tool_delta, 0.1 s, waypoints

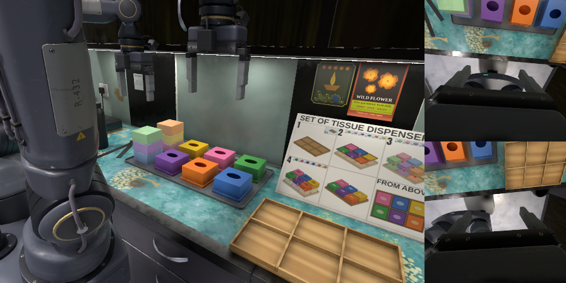R 8 74 496, 0 100 0, 83 0 -56, 110. L -226 126 701, 0 100 -1, 84 -1 -54, 110. Base. Camera 462, 1 36 93, 100 -3 0

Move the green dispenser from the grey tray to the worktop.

R522497540500499500500 L495491520493493488500 B500500500
